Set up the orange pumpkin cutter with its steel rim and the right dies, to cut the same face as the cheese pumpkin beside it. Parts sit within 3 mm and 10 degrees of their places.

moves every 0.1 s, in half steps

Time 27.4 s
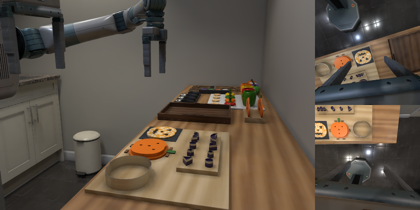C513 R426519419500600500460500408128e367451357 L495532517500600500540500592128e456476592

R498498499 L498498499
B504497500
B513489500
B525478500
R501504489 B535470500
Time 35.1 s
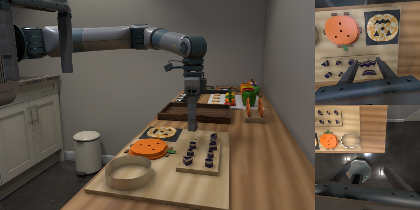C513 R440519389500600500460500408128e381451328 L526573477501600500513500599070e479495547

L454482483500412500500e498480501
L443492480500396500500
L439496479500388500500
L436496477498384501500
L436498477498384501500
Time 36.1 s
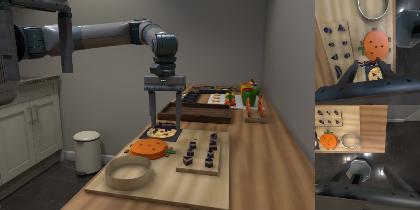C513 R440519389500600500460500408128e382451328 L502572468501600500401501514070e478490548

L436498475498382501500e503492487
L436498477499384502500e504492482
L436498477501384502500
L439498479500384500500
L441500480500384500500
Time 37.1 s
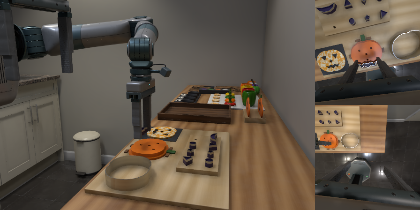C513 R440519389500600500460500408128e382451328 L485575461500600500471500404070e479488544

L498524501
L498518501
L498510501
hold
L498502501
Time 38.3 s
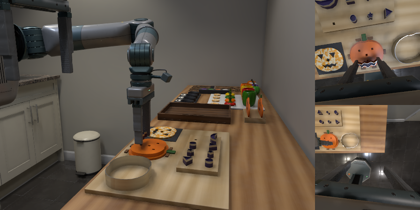C513 R440519389500600500460500408128e381451328 L485579461500600500475500403070e480490543

L500506500
L498508501
L498508501
L498510501
L498510501
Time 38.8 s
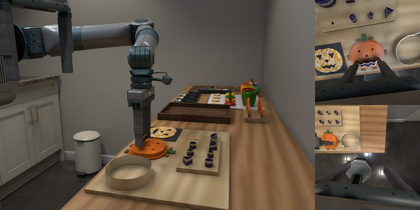C513 R440519389500600500460500408128e381451328 L485581461500600500475500403070e480491543

L498510501
L498510501
L498508501
L498506501
hold
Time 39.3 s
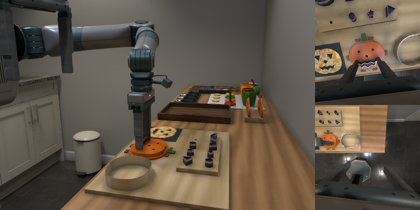C513 R440519389500600500460500408128e381451328 L485583461500600500475500403070e480493543

hold
hold
L498498501500500500510
L498496501500500500508
L498490501
L498480499
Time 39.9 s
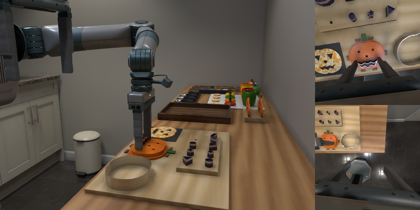C513 R440519389500600500460500408128e382451328 L485582461500600500475500403078e480493543

L498464499
L501452498
L520456491
L546468480
L585484463e510496452
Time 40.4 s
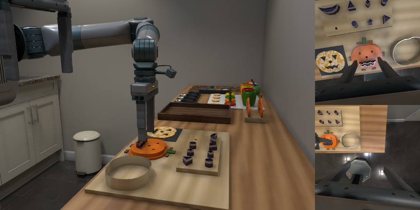C513 R440519389500600500460500408128e381451328 L488575460500600500475500403078e480489542

L621492448499500498460e514502428
L645496437499500498460
L656496431499500498460
L656496431
L650498434
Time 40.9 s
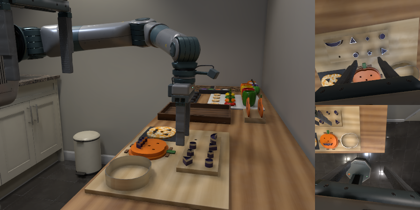C513 R440519389500600500460500408128e381451328 L519575446499600500474500403076e483491524

L627502446
L599506458499498496475
L561510474
L532512488
L512510497
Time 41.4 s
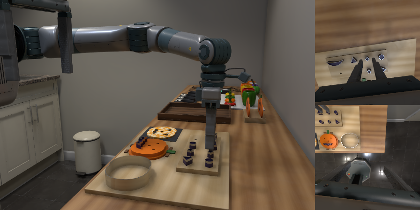C513 R440519389500600500460500408128e381451328 L535576439499600500475500403036e483496506

hold
L501502502
hold
L498500501
hold
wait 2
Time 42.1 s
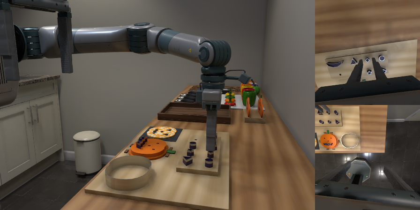C513 R440519389500600500460500408128e381451328 L536577439500600500475500403036e483497506

L496502501
L497510503
L499522502
L499532502
L498532501
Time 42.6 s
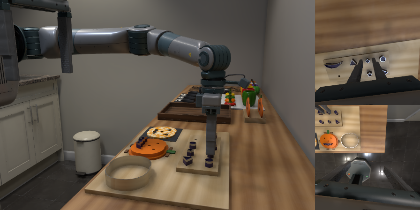C513 R440519389500600500460500408128e381451328 L536581439500600500475500403036e483499505

L498526501
hold
hold
hold
L497498503500500500464
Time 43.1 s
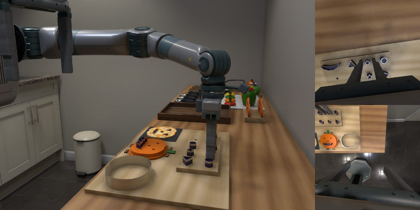C513 R440519389500600500460500408128e381451328 L536584439500600500475500403036e483501505

hold
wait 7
L497498503
hold
hold
L497490503
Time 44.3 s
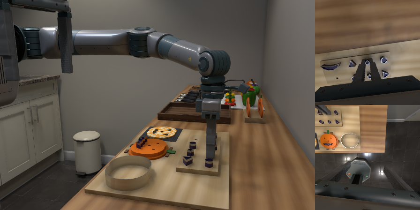C513 R440519389500600500460500408128e381451328 L536584439500600500475500403016e483501505

L497480503
L497456503
L493436506
L476432512
L452444521
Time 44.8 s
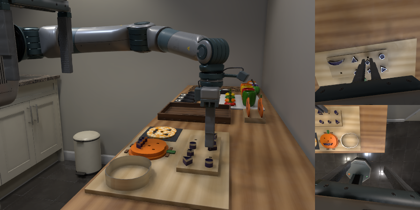C513 R440519389500600500460500408128e381451328 L534575440500600500475500403016e483496508

L416464536e501462576
L386482553e498464602
L360492565
L345498571
L343500572
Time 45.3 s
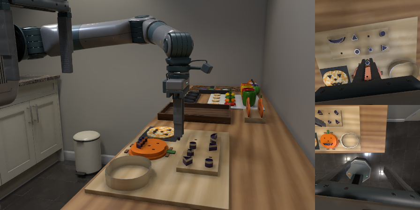C513 R440519389500600500460500408128e381451328 L510572451502600500475500403016e482488529

L350502568
L380506554
L413510537
L450518521
L475526508
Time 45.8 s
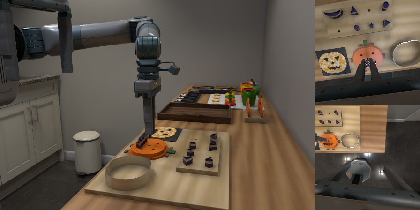C513 R440519389500600500460500408128e381451328 L491573460501600500475500403016e480488543

L490528503
L496526501
L496518501e502506493
L496510501
L498504501
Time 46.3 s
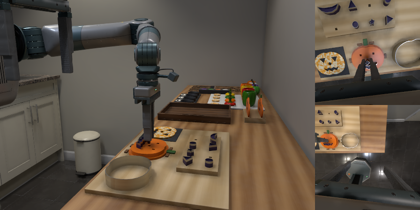C513 R440519389500600500460500408128e381451328 L490578460500600500475500403016e480490543

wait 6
L498498499
hold
hold
hold
hold
L498500499
L498502499
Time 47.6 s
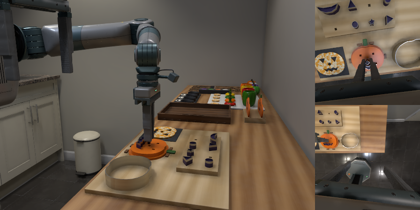C513 R440519389500600500460500408128e381451328 L490579460500600500475500403016e480490542

L498506499
L498508501
L498510501
L498508501
L498508501
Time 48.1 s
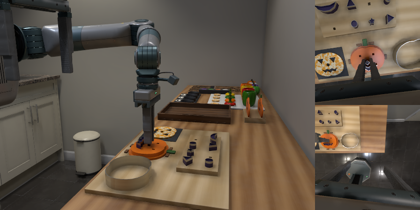C513 R440519389500600500460500408128e381451328 L490581460500600500475500403016e480491542

L498508501
L498510501
L498510501
hold
hold
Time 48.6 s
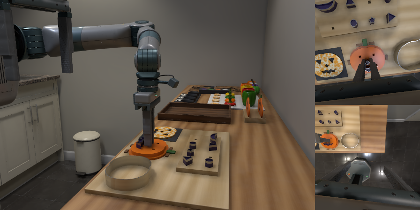C513 R440519389500600500460500408128e381451328 L490583460500600500475500403016e480492542

L498500499
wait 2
L498500501500500500510
L498496501500500500509
L498490501
L498480501
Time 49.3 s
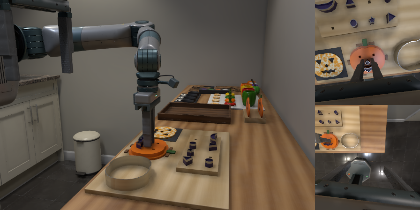C513 R440519389500600500460500408128e381451328 L490583460500600500475500403025e480492542

L498464499500498500500
L503454495500494500500
L517456479500480500500
L535468458500462500500
L563484426500438500500
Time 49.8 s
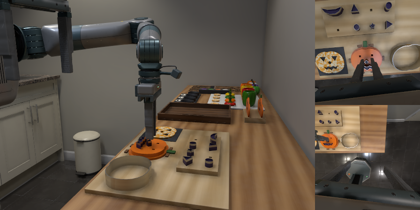C513 R440519389500600500460500408128e381451328 L493575457500600500484500401025e481489539

L585492397500418500517e517500382
L601496381499404498500
L603498378499398498500
L588500394499402498500
L568504420499412496500
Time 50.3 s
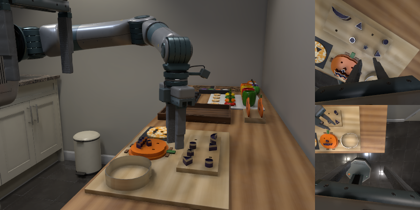C513 R440519389500600500460500408128e381451328 L511575435499600500546501411042e483490514

L541510452499434496500
L521512476499458496500
L508510492499478498500
L501506498
hold
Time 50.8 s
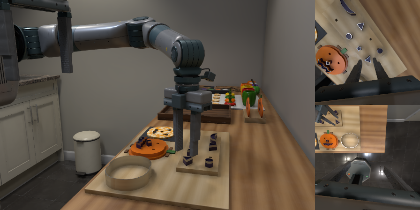C513 R440519389500600500460500408128e381451328 L517577429500600500571500430042e483492505

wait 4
L499498502
hold
hold
L499504502
L499510502
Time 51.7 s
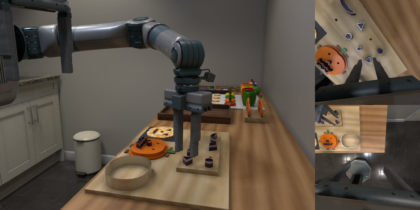C513 R440519389500600500460500408128e381451328 L517578429500600500571500430042e483493506

L499524502
L499532502
L499532502
L498524501
L498512501
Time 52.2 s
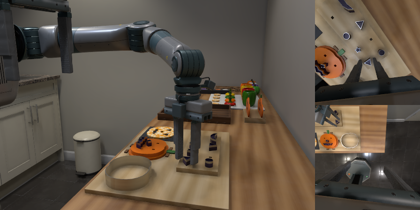C513 R440519389500600500460500408128e381451328 L517583429500600500571500430042e483496505

hold
hold
L497500503500500500460
L499498502500500500460
L499498502500500500472
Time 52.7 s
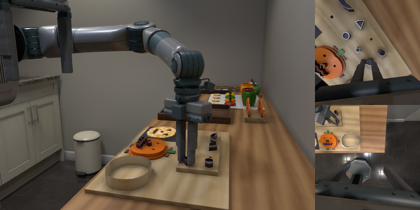C513 R440519389500600500460500408128e381451328 L517584429500600500571500430023e483496505

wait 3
L498490501
L498480501
L496456501
L497438503499504498500
L490434509500516500500
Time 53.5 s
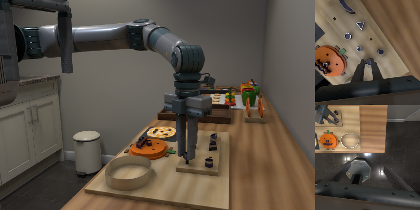C513 R440519389500600500460500408128e381451328 L517579429500600500571500430023e483493506

L480444520500532500500
L465466534500556500500
L455482549500576500500
L443494560501590502500e501492568
L439496566501596502500
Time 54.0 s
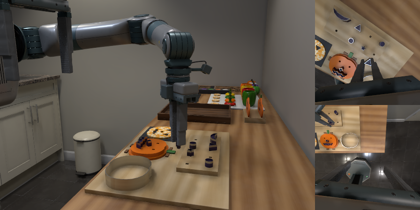C513 R440519389500600500460500408128e381451328 L511572436501600500538500408023e483489516

L437496566501598502500
L437498566501598502500
L438500562501598502500
L443502558500598500500
L454506545500594500500e495504543
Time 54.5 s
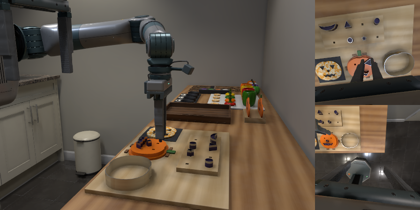C513 R440519389500600500460500408128e381451328 L499572449501600500470500405023e482488531

L467510531501588502500
L482518517501568502500
L490526509500546500500
L495528503500524500500
L496524501
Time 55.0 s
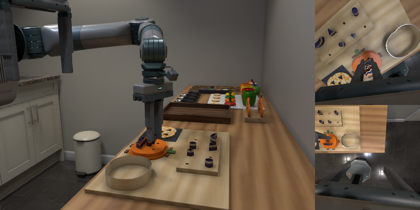C513 R440519389500600500460500408128e381451328 L494575453500600500433500426023e482491536

L498516501
L498510501
hold
L498502501
hold
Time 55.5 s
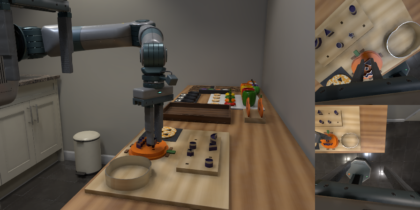C513 R440519389500600500460500408128e381451328 L494579453500600500431500428023e482492535

hold
hold
hold
hold
hold
L498498499
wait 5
L498502501
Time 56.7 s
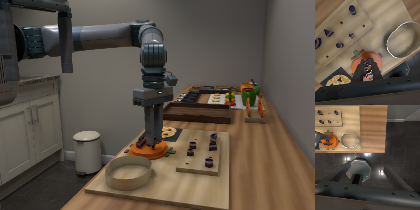C513 R440519389500600500460500408128e381451328 L494579453500600500431500428023e482492535

L500504500
L500508500
L498508501
L498508501
L498508501
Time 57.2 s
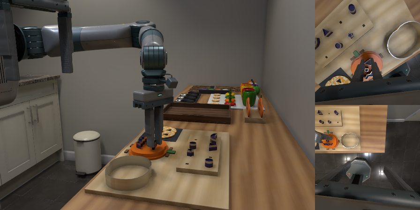C513 R440519389500600500460500408128e381451328 L495581453500600500431500428023e482493535

L498510501
L498510501
L498510501
L498508501
hold
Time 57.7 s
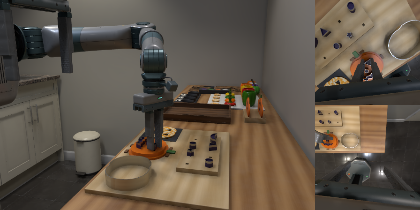C513 R440519389500600500460500408128e381451328 L495583453500600500431500428023e482494535

hold
L498500501500500500510
L498498501500500500508
L498490501
L498480501
L498464501
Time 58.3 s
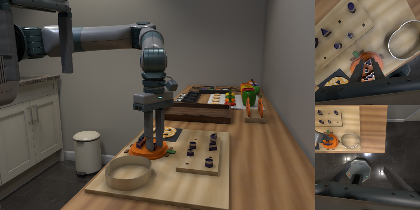C513 R440519389500600500460500408128e381451328 L495582453500600500431500428031e482494535

L502454501500496500500
L521456501500484500500
L544468503500470500500
L578482505500450500500
L607492505500436500511e504500474
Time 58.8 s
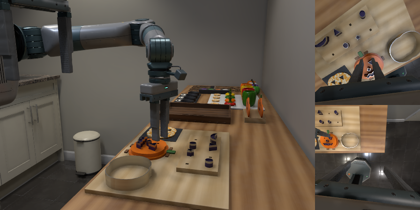C513 R440519389500600500460500408128e381451328 L501575453500600500441500419031e482491535

L628496506499426498500
L636498506501422498500
L638496505501420498500
L632498507501420498500
L611500506499424498500
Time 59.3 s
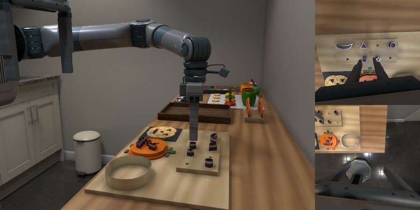C513 R440519389500600500460500408128e381451328 L528575454499600500492500400042e483493525

L583506503499432498500
L550510501499450498500
L525512502501468496500
L508508500
L502506501499492498500
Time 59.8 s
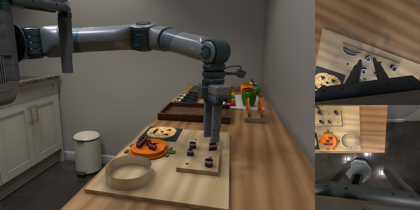C513 R440519389500600500460500408128e381451328 L539577455500600500525500403042e484495518

hold
hold
hold
hold
L496502501
L496510501
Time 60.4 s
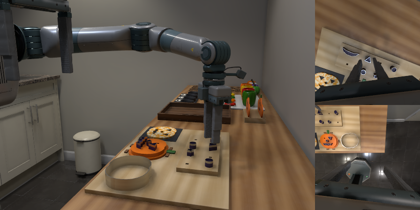C513 R440519389500600500460500408128e381451328 L540577455500600500527500404042e484496518

L496522501
L498534501
L498532501
L498524501
hold
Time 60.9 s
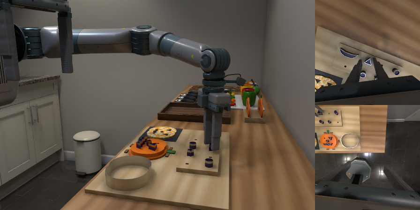C513 R440519389500600500460500408128e381451328 L540583455500600500527500404042e484499518

L496504501
hold
L496500501502500499460
L498498501502500499460
L498498501500500500466
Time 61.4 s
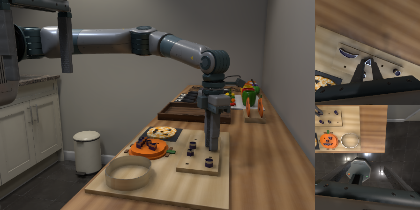C513 R440519389500600500460500408128e381451328 L539584455500600500527500404023e484499517

hold
hold
hold
L496490501
L496480501
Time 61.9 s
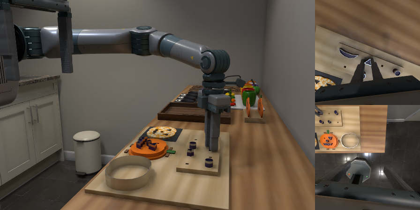C513 R440519389500600500460500408128e381451328 L539584455500600500527500404023e484500518

L496456501500502500500
L496438501500504500500
L490434501500518500500
L480442503502538499500
L467464507502566499500
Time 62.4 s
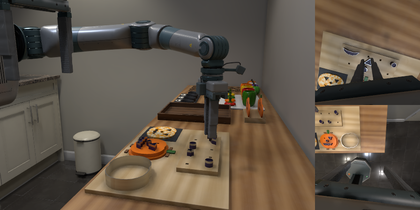C513 R440519389500600500460500408128e381451328 L538574455500600500518500402023e483494520

L455480512500588500500e496484534
L444494515500604500500
L440496516501610502500
L436496515501614502500
L436498515501614502500
